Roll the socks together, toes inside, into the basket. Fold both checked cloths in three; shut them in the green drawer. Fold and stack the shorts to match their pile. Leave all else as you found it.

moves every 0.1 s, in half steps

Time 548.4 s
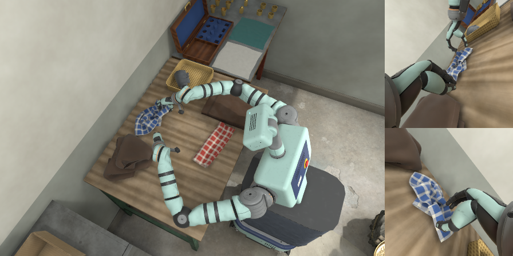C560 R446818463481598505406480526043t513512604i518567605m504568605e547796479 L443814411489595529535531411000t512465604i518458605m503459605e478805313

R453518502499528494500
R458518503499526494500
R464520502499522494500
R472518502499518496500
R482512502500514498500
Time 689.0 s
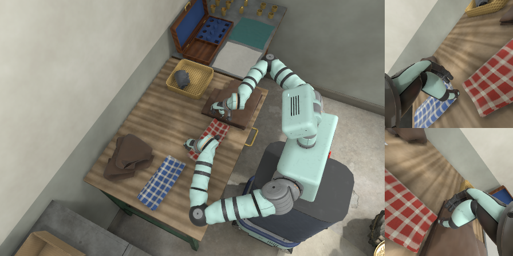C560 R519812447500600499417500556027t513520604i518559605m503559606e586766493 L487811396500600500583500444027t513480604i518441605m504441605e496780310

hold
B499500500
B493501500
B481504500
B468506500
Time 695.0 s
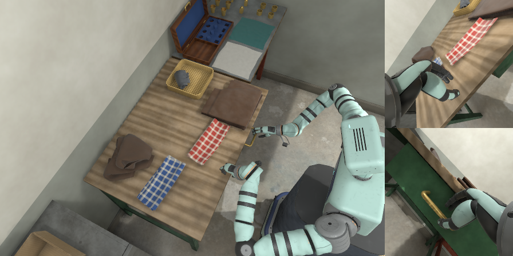C560 R577857439446584511418445517032t512517604i518561605m503562605e673793463 L530811364500600500583500444027t513480604i518441605m504441605e539780277

R488518501500500502500
R490514502
R494508501
hold
R500498498
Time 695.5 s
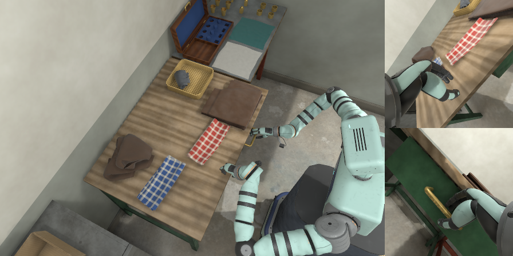C560 R574861440445583511419444517032t512517604i518561605m503562605e671796462 L530811364500600500583500444027t513480604i518441605m504441605e539780277

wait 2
Rt500503500i500499500m500497500
Rt500505500i500496500m500495500
Rt500505500
Rt500505500i500496500m500495500
Rt500504500i500496500m500495500
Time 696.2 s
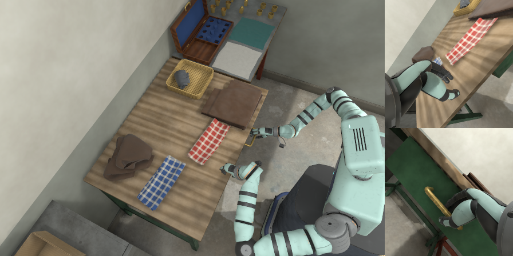C560 R574861440445583511419444517022t513523604i518558605m503557605e671796462 L530811364500600500583500444027t513480604i518441605m504441605e539780277

Rt500504500m500495500
Rt500504500i500496500m500495500
Rt500504500i500496500m500495500
Rt500504500m500495500
Rt500504500i500496500m500495500
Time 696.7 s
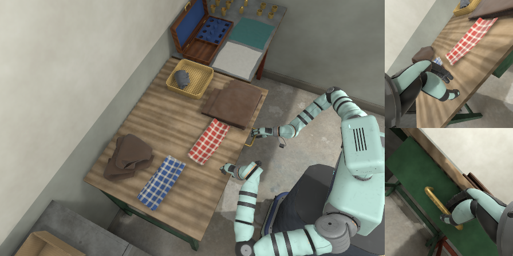C560 R574861440445583511419444517009t513528605i518552605m503548605e671796462 L530811364500600500583500444027t513480604i518441605m504441605e539780277

Rt500504500i500496500m500495500
Rt500499500i500496500m500495500
Ri500496500m500496500
Rt501508498i500497499m500498499
Rt502521492i499489495m501495496
Rt503525489i499487493m501494495
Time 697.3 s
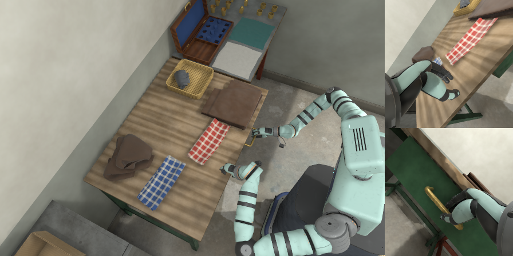C560 R574861440446583511419444517002t513531604i518548605m503543605e671797462 L530811364500600500583500444027t513480604i518441605m504441605e539780277

R502494498500500502500t502522490i499487494
R502492498t502522490i500487494m500494497
Rt502524489i500485494m500493497
Rt502526486i499484492
Rt502529484i497482491m501493496
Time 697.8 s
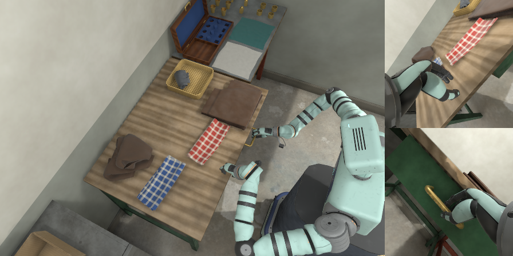C560 R574862440445583511419444517000t515534604i522546604m503539603e671797462 L530811364500600499583500444027t513480604i518441605m504441605e539780277

Rm501495497
hold
hold
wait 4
R507490494
R511494492
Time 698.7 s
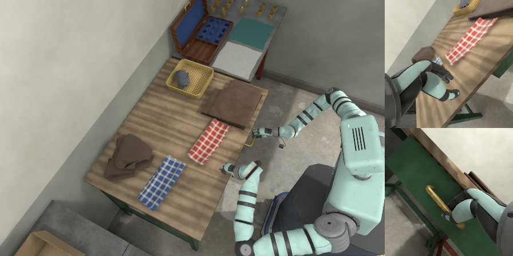C560 R574862440445583511419444517000t514535603i516545604m504539603e671798461 L529811364500600499583500444027t513480604i518441605m504441605e539779277

R518496488
R525496484t504527484m500494496
R531494481
R534494478
R534494478
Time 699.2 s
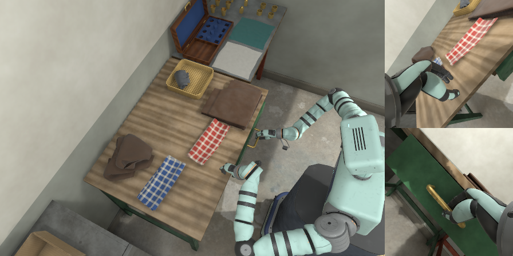C560 R579863437445583511419444517000t514537602i516545604m506539603e675798461 L530811364500600500583500444027t513480604i518441605m504441605e539780277

R536494478
R536494478
R536494478
R536494478
R536494478
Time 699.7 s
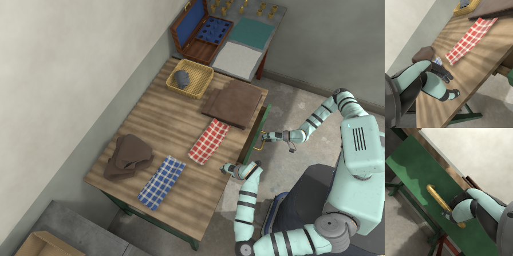C560 R588863433445583511419444517000t514537602i516545604m506539603e681798460 L530811364500600500583500444027t513480604i518441605m504441605e539780277

R538494476
R538494476
R538494478500500500500
R538494478
R540494475
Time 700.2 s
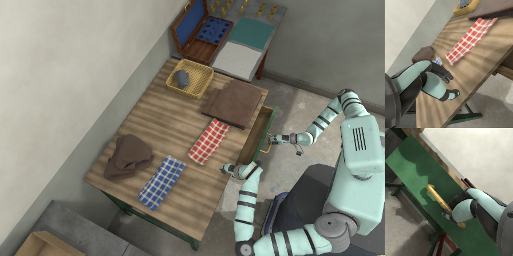C560 R597863429444582512419443517000t515537602i516545604m506539603e687798459 L530811364500600500583500444027t513480604i518441605m504441605e539780277

R540494475
R540494475
R540494475
R540494475
R538494476
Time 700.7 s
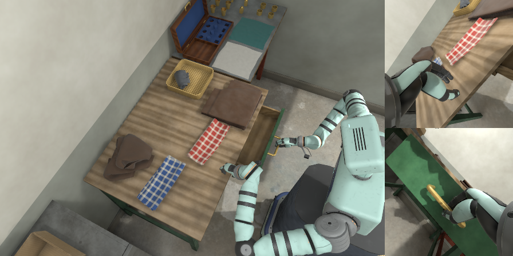C560 R606863424444582512419443517000t515537602i516545604m506539603e693797457 L530811364500600500583500444027t513480604i518441605m504441605e539780277

R534494478
R529494482
R519494486
hold
hold
